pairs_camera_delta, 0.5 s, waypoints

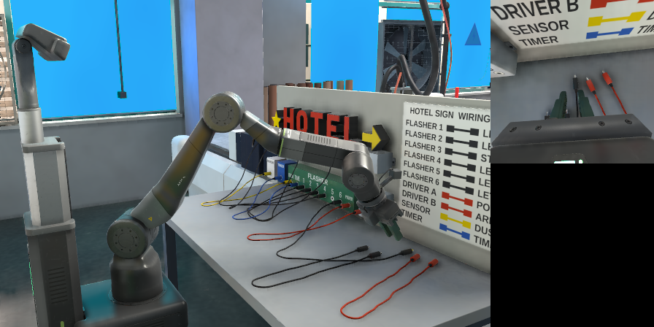R 396 187 1247, 53 74 42, 44 19 -88, 21. Base. Camera 1383, -2 -98 -21

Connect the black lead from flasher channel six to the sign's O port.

position x=+17 y=+15 z=+0 rotation rx=-0.1 ry=+0.2 rz=-0.2
